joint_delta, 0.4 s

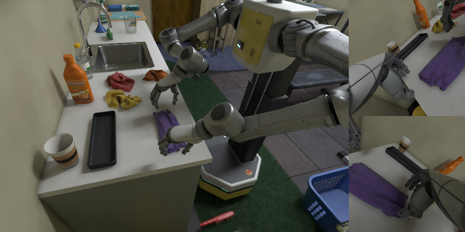R joints 68 18 -77 110 30 -98 99, 567 112 996, 2 2 -100, 100 2 2, 68, tips 12 9 134, 25 93 135, 6 93 136, -12 94 132. L joints 68 89 -105 116 11 -14 86, 595 367 985, 12 -10 -99, -92 35 -15, 50, tips 13 -18 134, 25 -84 136, 7 -83 135, -11 -84 131. Torso joints 793. Base. Camera 727 755 1505, -23 -72 -66, -96 28 3

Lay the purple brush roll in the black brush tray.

R512482475488446492514501t500500500i500500500m500499500r500499500 L156464885357354698480500t500500500m500500500r500500500 B500500500
